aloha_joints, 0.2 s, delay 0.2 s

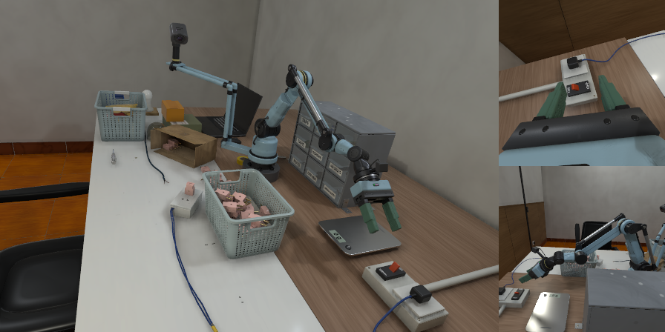R joints -57 31 126 -22 38 -153, 373 474 155, 63 53 -58, 64 -77 0, 59. Camera 1154 367 598, -85 -31 -42, -39 91 13
[-0.986, 0.546, 2.194, -0.382, 0.669, -2.663, 0.63]

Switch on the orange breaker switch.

[-0.989, 0.527, 2.193, -0.386, 0.670, -2.659, 0.75]
